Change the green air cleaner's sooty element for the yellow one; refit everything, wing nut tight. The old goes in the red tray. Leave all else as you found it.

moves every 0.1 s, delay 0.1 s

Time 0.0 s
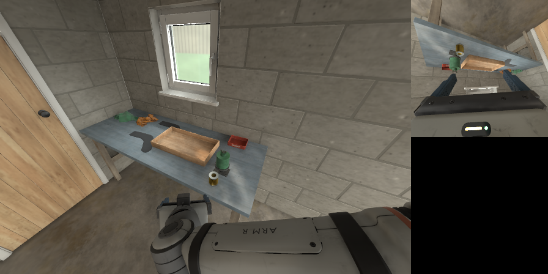C535 R487606311490565575401499488110e574524251

hold
B504500500
B515500500
B527500500
B536500500
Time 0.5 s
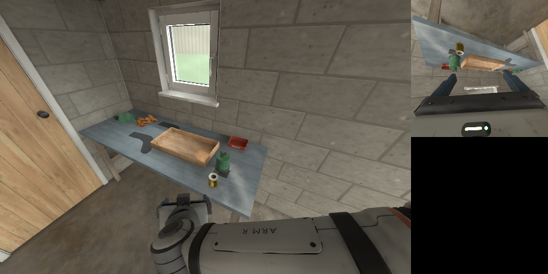C535 R488606312490565575401499488110e574524251

B538500500
B533500500
B523500500
hold
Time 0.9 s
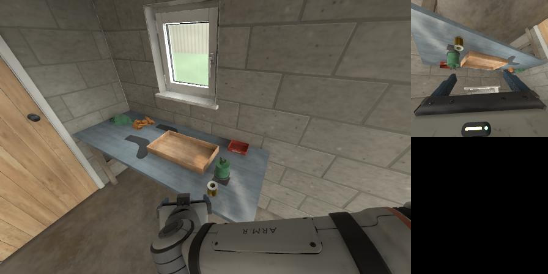C535 R487606311490565575401499488110e574524251

hold
hold
hold
hold
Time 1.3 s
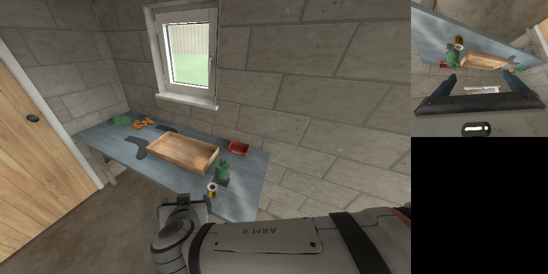C535 R488606311490565575401499488110e574524251

hold
R503500504499504502500
R506501510497510504500
R510501517495517507500
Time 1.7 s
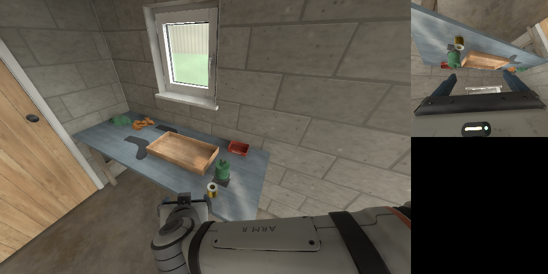C535 R488606313492566575400497492110e573524251

R514502524493524511500
R519503530492531514500
R521504534492536515500
R521504536492539516500
